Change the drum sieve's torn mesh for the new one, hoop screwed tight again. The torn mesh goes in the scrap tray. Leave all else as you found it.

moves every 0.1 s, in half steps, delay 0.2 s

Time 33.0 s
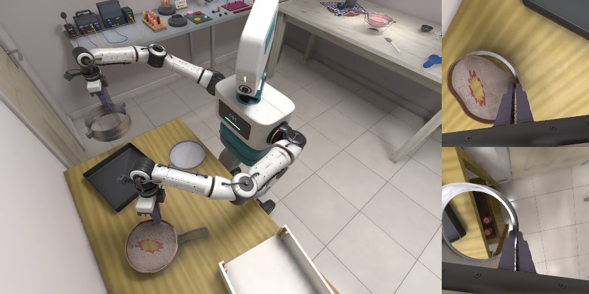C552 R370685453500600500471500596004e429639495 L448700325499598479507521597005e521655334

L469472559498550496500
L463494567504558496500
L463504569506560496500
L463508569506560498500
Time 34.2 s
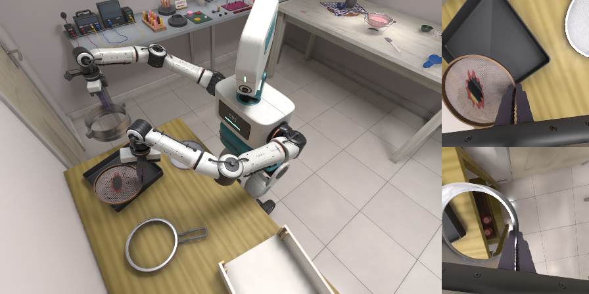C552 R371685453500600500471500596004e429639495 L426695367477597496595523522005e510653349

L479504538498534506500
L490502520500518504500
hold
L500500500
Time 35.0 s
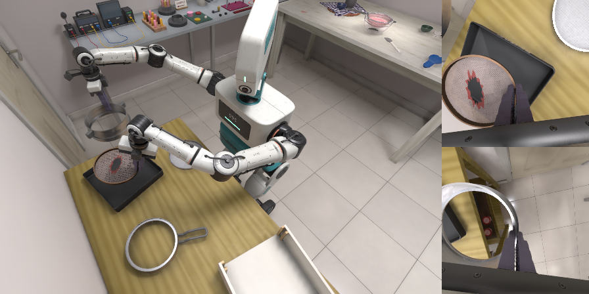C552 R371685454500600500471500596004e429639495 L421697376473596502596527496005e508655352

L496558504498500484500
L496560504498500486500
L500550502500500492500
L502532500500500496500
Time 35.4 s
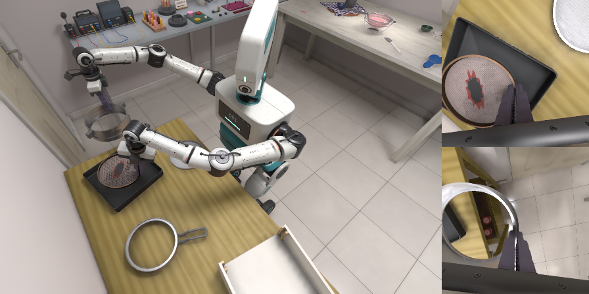C552 R370685454500600500471500596004e429639495 L420708377484599501599516495005e503659361

L500516500
hold
L500500500
hold
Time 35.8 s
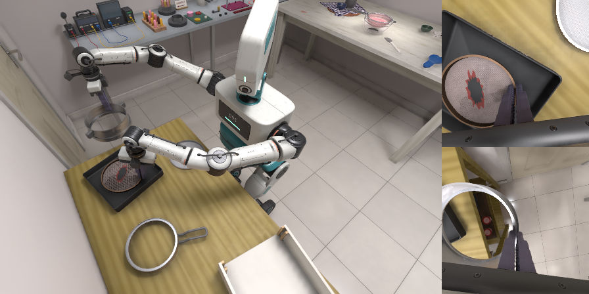C552 R370685454500600500471500596004e429639495 L420713377485599501599515495005e503661362

hold
L502500500500500496500
L506500500500500492500
L504498500500500494500
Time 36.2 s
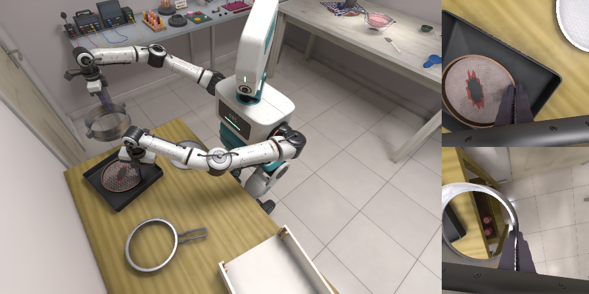C552 R371685453500600500471500596004e429639495 L421713377488599501599512495005e502661363

L502498500500500496500
L502500500
hold
hold
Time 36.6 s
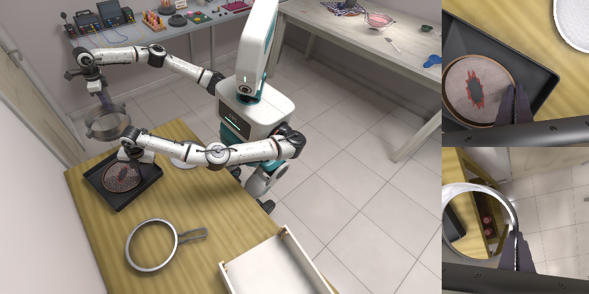C552 R371685454500600500471500596004e429639495 L421713377490600501599510495005e501660366

hold
L500500500500500500515
hold
hold
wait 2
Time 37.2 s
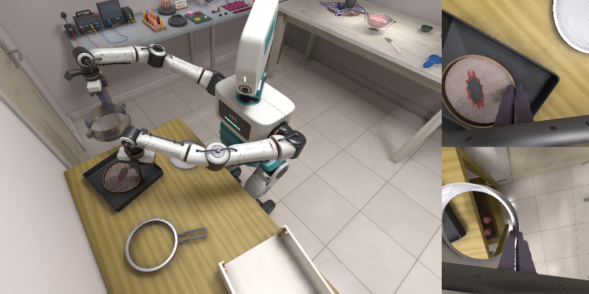C552 R371685454500600500471500596004e429639495 L421713377490600501599510495020e501660366

hold
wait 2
L500490500500498512500e515498452
L500478500500498522500
L504464498500500518500
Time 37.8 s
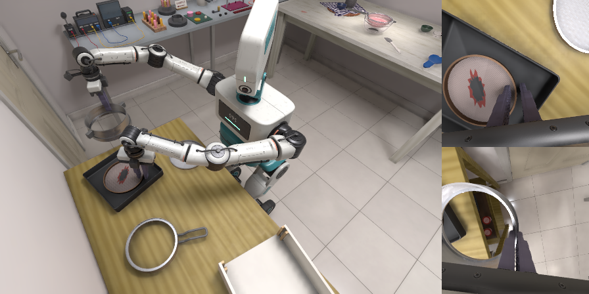C552 R370685454500600500471500596004e429639495 L421711377484599500599516496020e503659362

L506450502500502512500
L524436510500506510500
L548434515500512508500
L574460520498520500500
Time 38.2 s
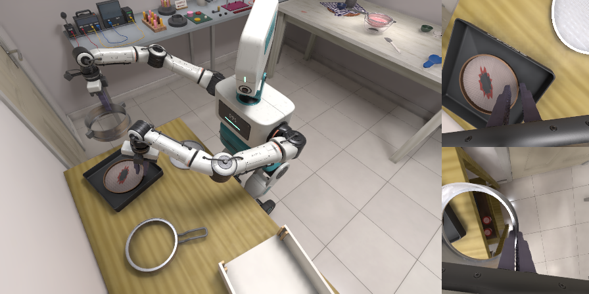C552 R370685454500600500471500596004e429639495 L424701378475597501597525494020e508657351

L591488526496524492500
L599502530496526488500e527500461
L601506530496526488500e527498465
L603506530496526488500e525500469
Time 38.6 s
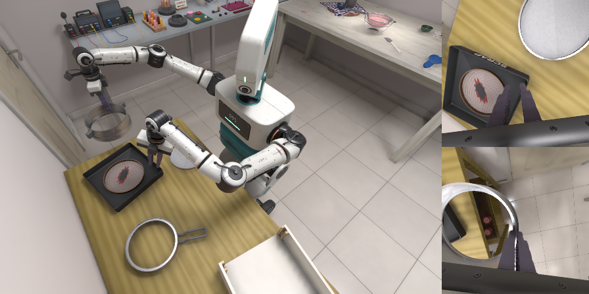C552 R370685453500600500471500596004e429639495 L442696383477597502595523477020e515656341

L601506530498528488500e529484471
L601506530498528486500e528480475
L601506530498528486500e528474479
L597512528500526488500e526480481
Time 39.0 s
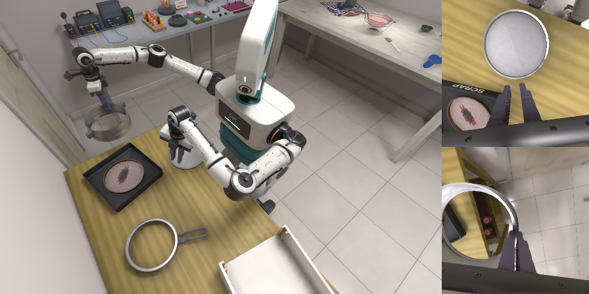C552 R371685453500600500471500596004e429639495 L467697391486599503588514455020e522653334

L591522526500524488500e518496486
L560534519500516492500e508514490
L530538509500508494500
L512526504502504496500
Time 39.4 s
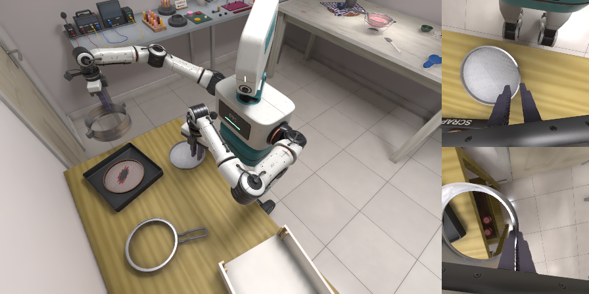C552 R371685454500600500471500596004e429639495 L482702395492600504582509443020e526652330

hold
hold
hold
L500524502
L500544504
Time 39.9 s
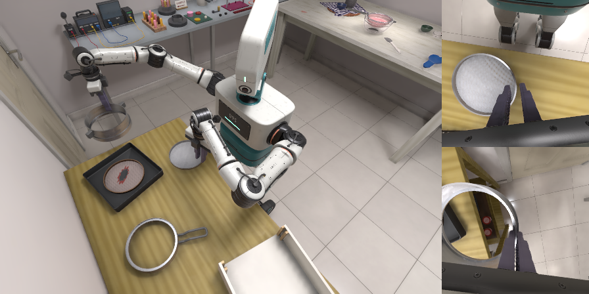C552 R371685454500600500471500596004e429639495 L484705396493600505581508442020e526654330

L500544502
L500534502
L500518500
L502506500
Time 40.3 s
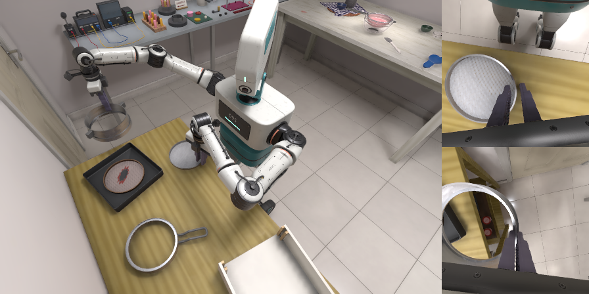C552 R371685454500600500471500596004e429639495 L484714396494600505581508442020e526659329

hold
L500500500500500500480
hold
hold
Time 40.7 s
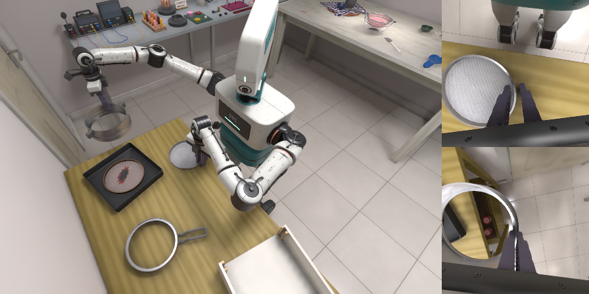C552 R371685454500600500471500596004e429639495 L484715396493600505581508442020e526659329

hold
hold
hold
hold
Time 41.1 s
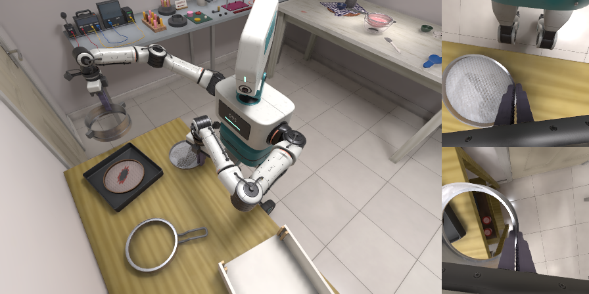C552 R370685454500600500471500596004e429639495 L484715397493600505581508442005e526659329

hold
L500474496502498506500
L500444494506498512500
L498418486510494516500
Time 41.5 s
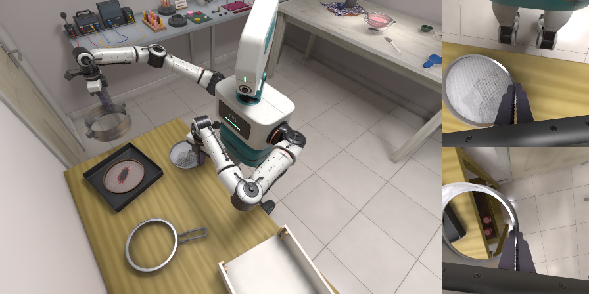C552 R370685454500600500471500596004e429639495 L484713397492599507580511442005e526659329

L494406478514488518500
L485422452510472514500
L476450422506454504500e550476475
L468478405502446498500
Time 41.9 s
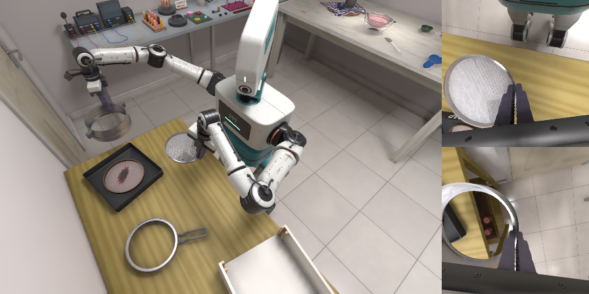C552 R371685454500600500471500596004e429639495 L481694389478597512587525457005e536653323

L466498399498442496500
L466508397496440494500
L466508395496440496500
L466506397496440498500
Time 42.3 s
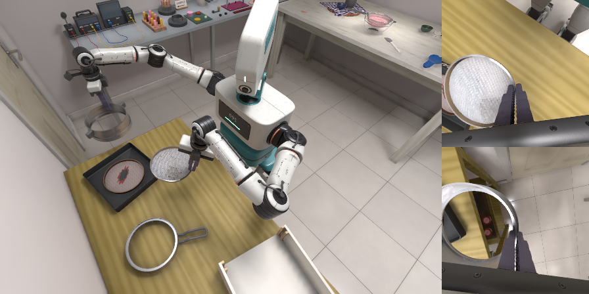C552 R371685454500600500471500596004e429639495 L474693366479598502598521499005e543652320

L468506397496440500500
L468506397494440504500e508494498
L466506397494440504500e504494500
L466506399494442506500e498496502
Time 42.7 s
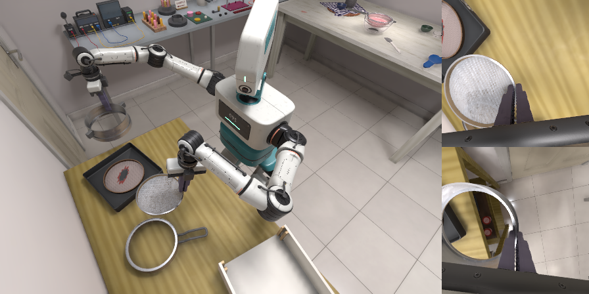C552 R371685453500600500471500596004e429639495 L467694343481598489588522543005e545651319

L468506403494444508500
L472504421496454508500
L479504442496468506500
L489502470496482504500
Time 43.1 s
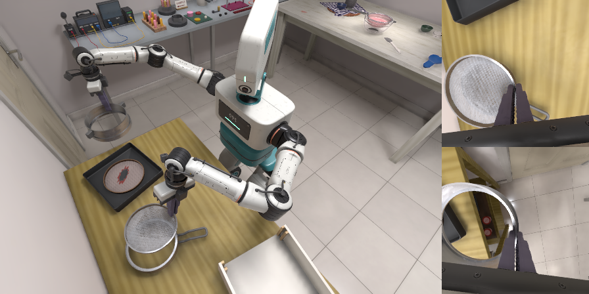C552 R371685453500600500471500596004e429639495 L461696325482596480566526570005e543651320

hold
hold
hold
hold
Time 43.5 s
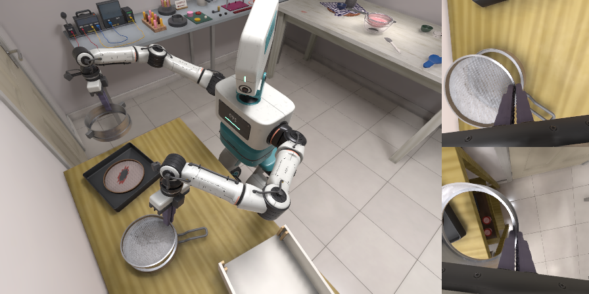C552 R371685454500600500471500596004e429639495 L460696321482596477560529575005e543651320

L498506502506500496500
L496512504514500492500
L494514504516502490500
L496512502514502492500
L498510504510500494500
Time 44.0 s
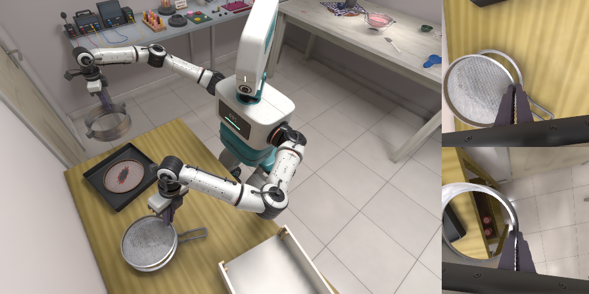C552 R370685453500600500471500596004e429639495 L459698321488598485561519577005e539652321

L498508502508500496500
L498508502508500496500
L498512502506500494500
L500518502504500496500
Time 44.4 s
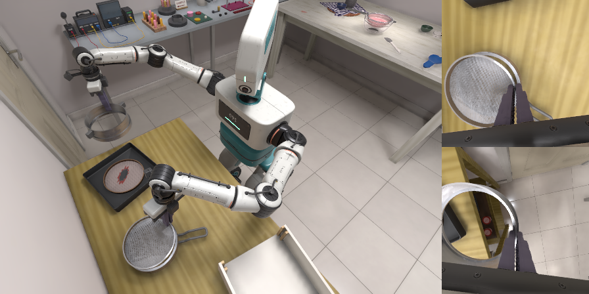C552 R371685454500600500471500596004e429639495 L459700322492599493562511578005e537653323

L502520502504500496500
L502514500504500494500
L500510502506500494500
L502506502506500494500
